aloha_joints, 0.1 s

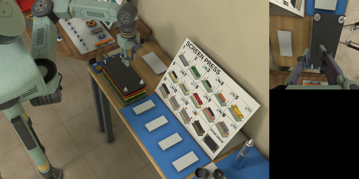R joints -70 106 74 117 68 95 35, 628 58 139, 0 -1 -100, -100 -9 0, 31. Torso joints 530. Camera 154 -799 1099, 32 55 -77, 86 -51 -1
[-1.230, 1.858, 1.299, 2.043, 1.189, 1.663, 0.607, 0.25, 0.530]

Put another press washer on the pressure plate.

[-1.324, 1.826, 1.304, 2.012, 1.224, 1.692, 0.735, 0.26, 0.530]
